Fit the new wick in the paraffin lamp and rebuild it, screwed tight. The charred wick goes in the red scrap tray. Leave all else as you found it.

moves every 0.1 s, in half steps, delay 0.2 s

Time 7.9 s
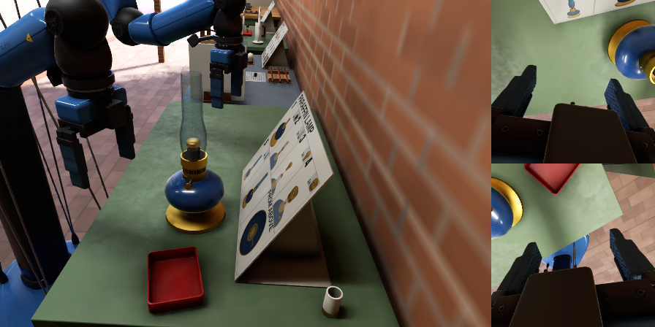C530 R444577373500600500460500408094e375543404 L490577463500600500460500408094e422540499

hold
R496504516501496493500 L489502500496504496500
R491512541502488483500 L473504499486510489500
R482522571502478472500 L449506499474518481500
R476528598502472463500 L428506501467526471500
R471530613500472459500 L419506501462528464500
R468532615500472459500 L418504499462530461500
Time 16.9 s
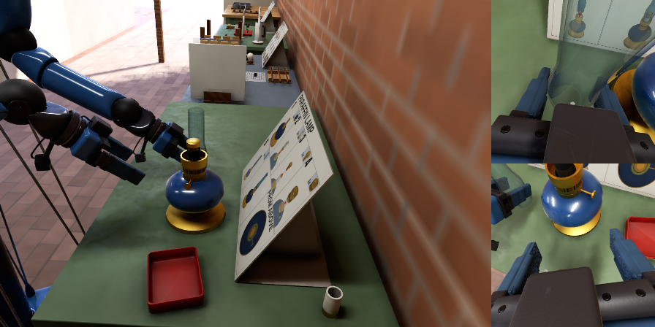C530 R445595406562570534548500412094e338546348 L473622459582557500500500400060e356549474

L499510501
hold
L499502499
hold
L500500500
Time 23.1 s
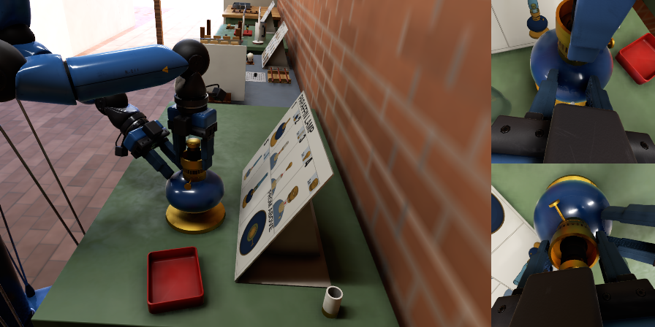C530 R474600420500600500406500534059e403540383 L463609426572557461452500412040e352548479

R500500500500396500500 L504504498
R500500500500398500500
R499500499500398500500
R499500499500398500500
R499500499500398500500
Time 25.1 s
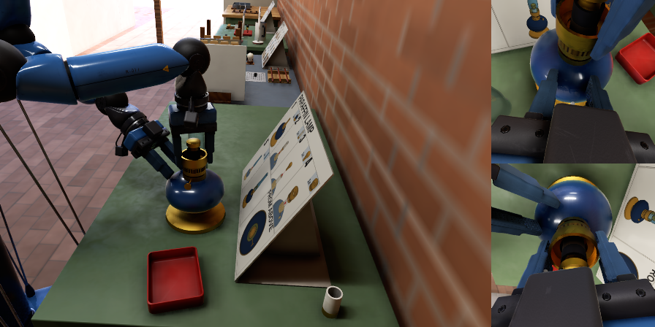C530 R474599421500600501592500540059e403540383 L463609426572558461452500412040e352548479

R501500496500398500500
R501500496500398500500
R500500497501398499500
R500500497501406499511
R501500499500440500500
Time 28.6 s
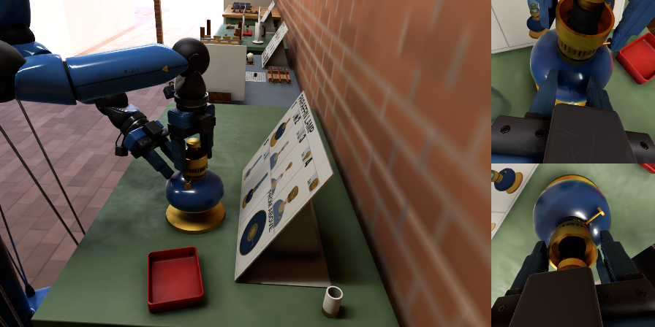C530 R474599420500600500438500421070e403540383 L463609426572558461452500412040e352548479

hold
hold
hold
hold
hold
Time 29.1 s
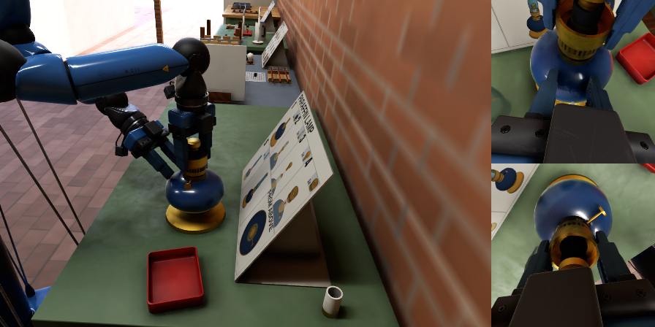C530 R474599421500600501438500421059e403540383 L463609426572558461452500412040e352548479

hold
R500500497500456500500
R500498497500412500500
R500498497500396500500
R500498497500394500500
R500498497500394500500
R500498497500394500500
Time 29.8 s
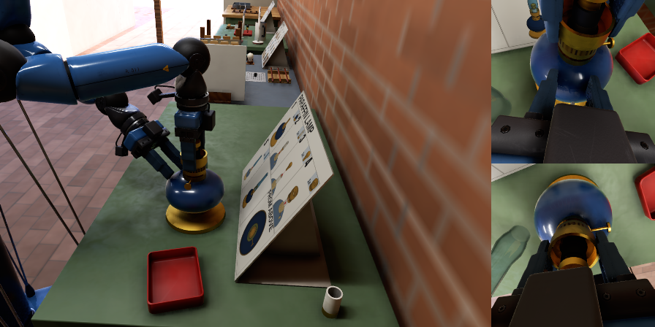C530 R474599421500600501495501400059e403540383 L463609426572558461452500412040e352548479

R500498497500394500500
R500498497500394500500
R500498497500394500500
R500498497500394500500
R500498497501394499500
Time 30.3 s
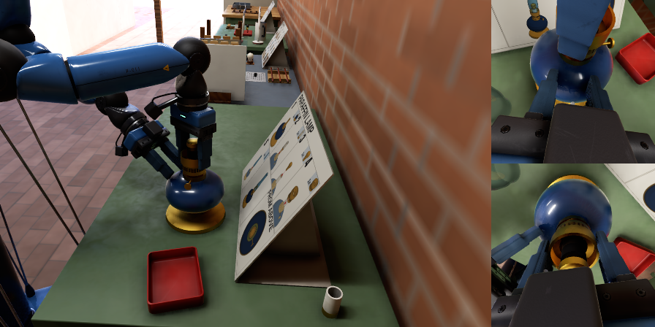C530 R474599421500600500581500442059e403540383 L463609426572557461452500412040e352548479

R500498497501394499500
R500498497500394500500
R500498497499394499500
R500498497499394499500
R500498497500394500500
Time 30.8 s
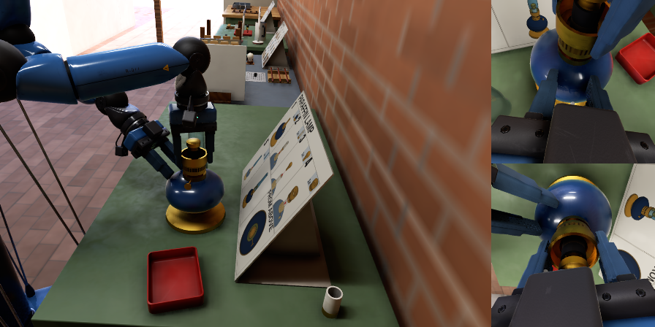C530 R474599421500600501593500536059e403540383 L463609426572558461452500412040e352548479

R500498497500394500500
R500498497500394500500
R500498497500394500500
R500498497501402499500
R500496497501438499500
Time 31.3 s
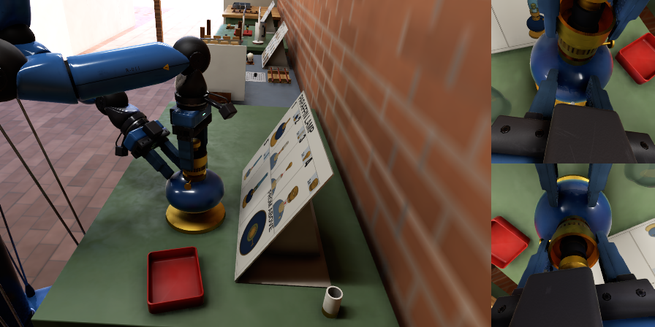C530 R474599421500600500520500598059e403540383 L463609426572558461452500412040e352548479

R501492499500478500500
R501492499499496501500
R500494500
hold
hold
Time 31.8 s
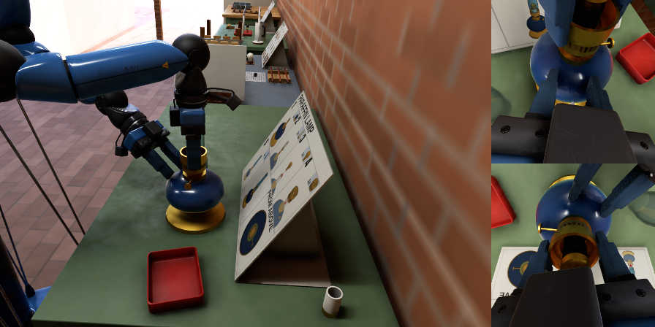C530 R474597420500600500483500599059e403540383 L463609426572558461452500412040e352548479

hold
hold
hold
R501498501
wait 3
R503484500
R503466500
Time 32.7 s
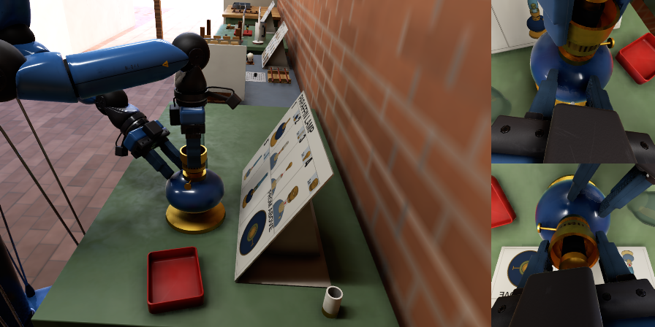C530 R474597421500600500483500599059e403540383 L463609426572558461452500412040e352548479

R501446499
R499432499
R500426500
R501430496500504500500
R502452472500526494500
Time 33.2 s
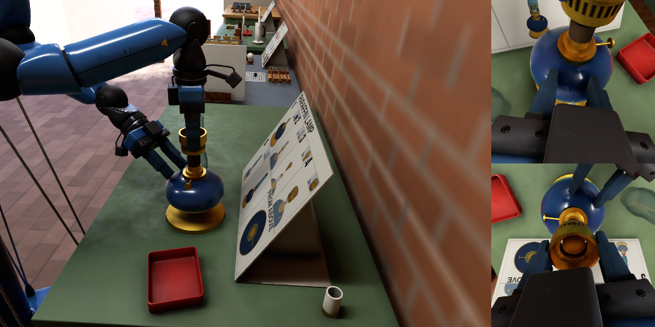C530 R474584421500600500483500599059e404540383 L463609426572557461452500412040e352548479

R500480445500550489500
R487512421500566486500
R472534410501572484500
R455554422504572490500 L500500500
R445570442507570496500 L497494503
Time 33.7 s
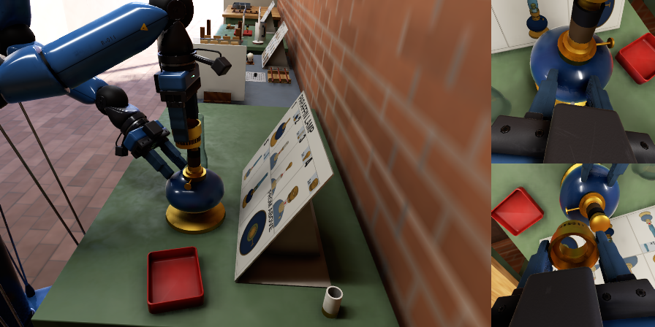C530 R471578408509600499523499597059e399543378 L463609426572558461452500412040e352548479

R438582464507566501500 L492486506
R433588481507564504500 L486476509500500500515
R435590493506562508500 L490458507506506503500
R439594500506564508500 L502440504510510507500
R445598506505566510500 L516424498513512515500
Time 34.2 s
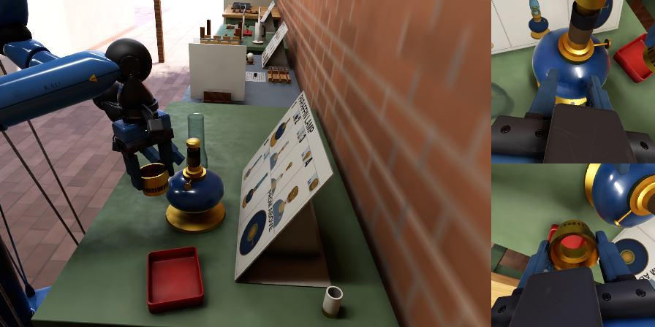C530 R455599396509600498577494564059e378550368 L461605427571558461452500412040e349547480

R454598508505566510500 L527414492516516524500
R469586507504562507500 L532414489518518528500
R485570505503554503500 L531422488516518529500
R494552503501532501500 L522442491513514524500
R497536503 L514462494507510515500
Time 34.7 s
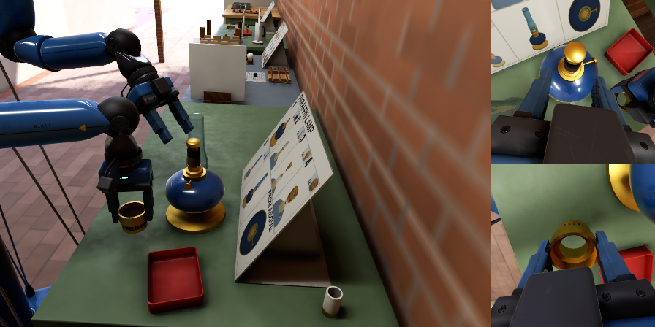C530 R443624397500600500600500509059e371551365 L466584426554575461439502420055e357549476

R499522501 L506482497
R497512500500500500519 L500494500501502501500
hold
hold
hold
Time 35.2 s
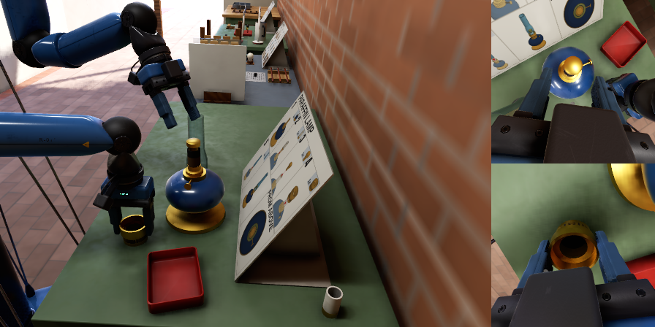C530 R443632398500600500600500500059e373551366 L469577425544582462434500424055e370551471

hold
hold
R500500500 L500498500
hold
hold
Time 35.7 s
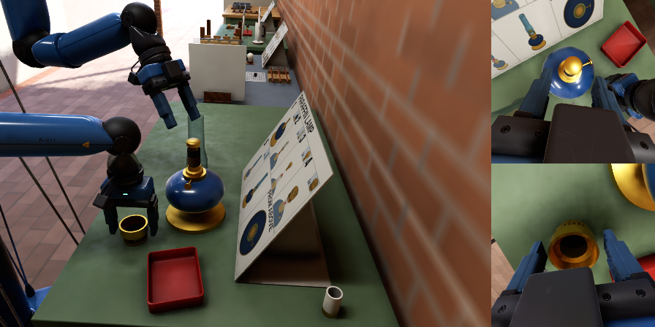C530 R443632398500600500600500500078e373551366 L469577425544582462434500424055e370551471

L503508497
L508516491
L515526487
L518534484
L518536484
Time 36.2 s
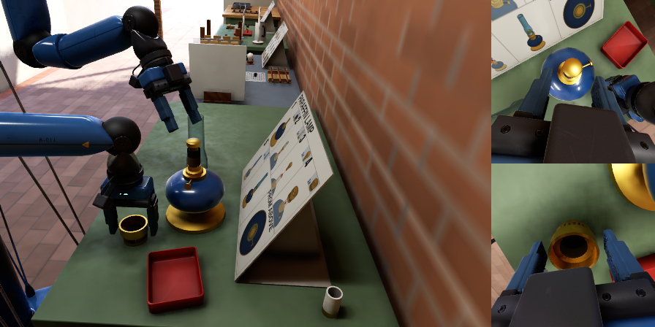C530 R443632398500600500600500500078e373551366 L470579424544582462434500425055e371551471

L517532485
L512524490
L508514494
L503506497
hold
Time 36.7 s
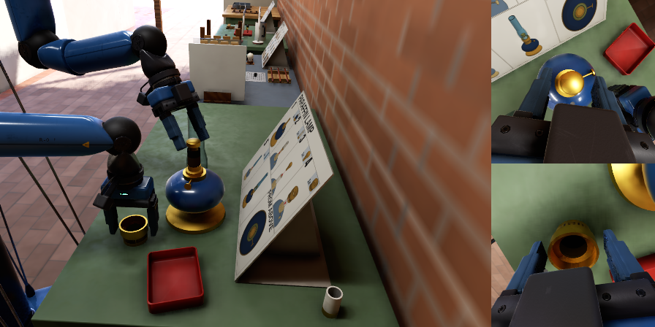C530 R443632398500600500600500500078e373551366 L474588420544582462434500424055e374551470

hold
L500500500500500500470
hold
hold
hold
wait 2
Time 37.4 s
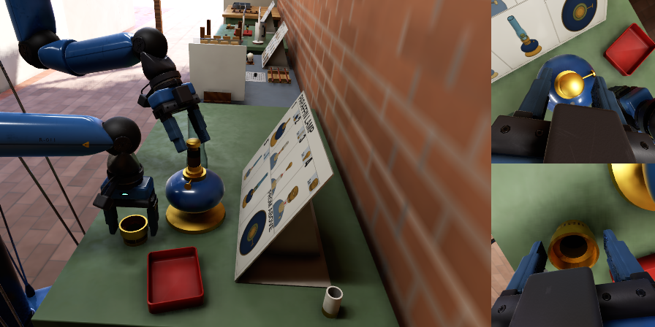C530 R443632398500600500600500500078e373551366 L475588420544582462434500425050e375551469

hold
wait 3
R500492500 L500488500
R500480500 L499476501
R500464500 L500464500
R501452501501504499500 L502454504
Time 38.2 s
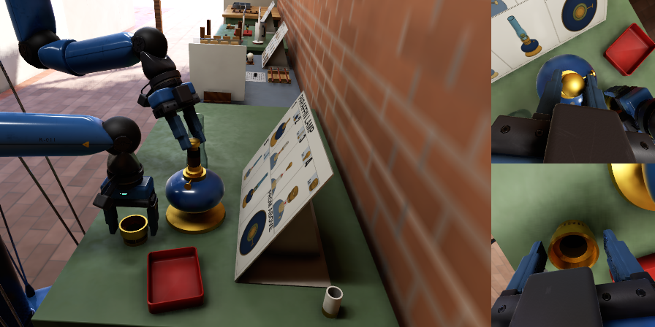C530 R443631398500600500600500500078e373551366 L475587420544582462434500425030e375551469

R516434512508526488500 L509454525501510496500
R529420525515550478477 L520462552503520494500
R543416536522562474500 L530466576504522493500
R555416544528564474500 L538466594504522490500
R561416549535562475500 L540468601505522491500
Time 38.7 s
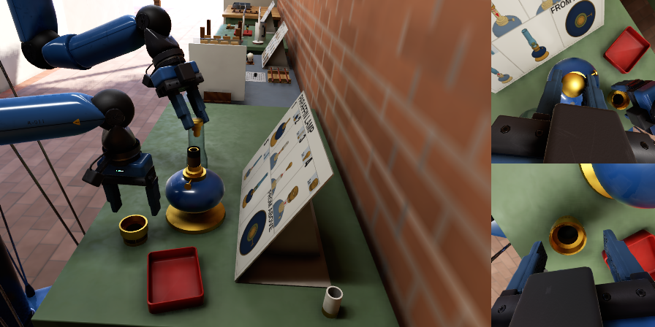C530 R446616400509599505598492480078e368551364 L477577425543581460429503430030e377551469

R562414551540560475500 L540472601505522494500
R558418547545556476500 L540474601505524494500
R551424540546552480500 L538474599507528493500
R536442529536538485500 L534476595508532494500
R523464519524524492500 L531478590510534495500
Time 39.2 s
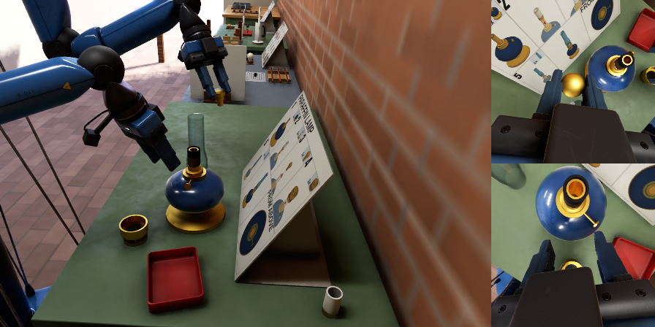C530 R462593413540589523567489427055e367551364 L488568452539579454416511447030e390549472

R512484508511512497500 L523484569508532494500
L515490542505524494500
L506496517503512497500
hold
L499498499
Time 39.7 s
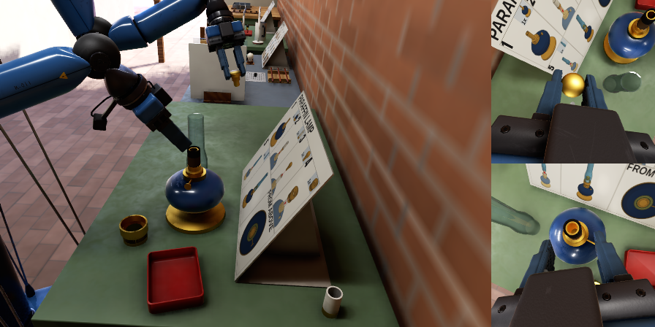C530 R468584417552580530550500413055e367551364 L495563473530581449405519474030e406544480

hold
hold
hold
hold
L500502500
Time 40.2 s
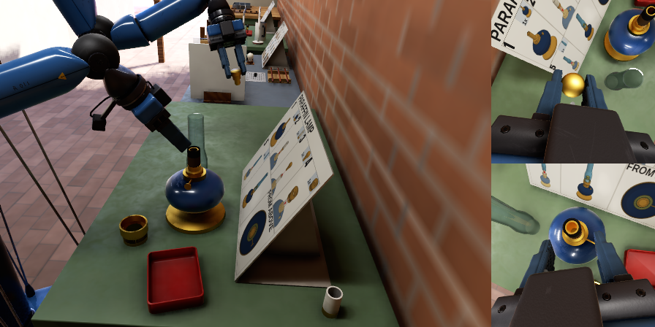C530 R468584417552580530550500413055e367551364 L495563473529581449405519476030e407544481

hold
hold
hold
R504506504
R510516507
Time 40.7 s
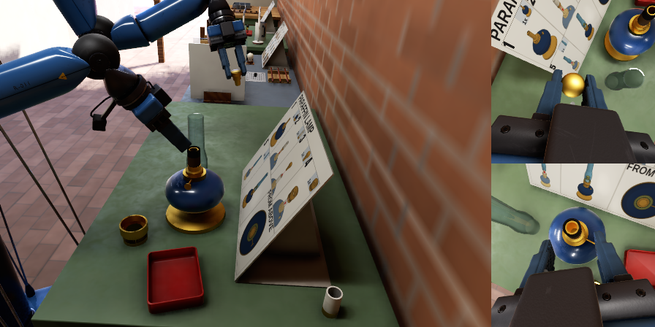C530 R468584417552580530550500413055e367551364 L495563473529581449405519476030e407544481

R517526511
R523536514501500499500
R524538515
R523534514
R517524511
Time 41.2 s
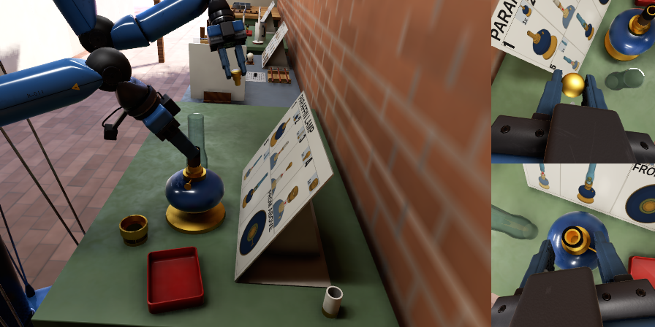C530 R472591420552580530550500413055e370551365 L495563473529581449405519476030e407544481

R510514507
R503508503
hold
hold
R499498499500500500468
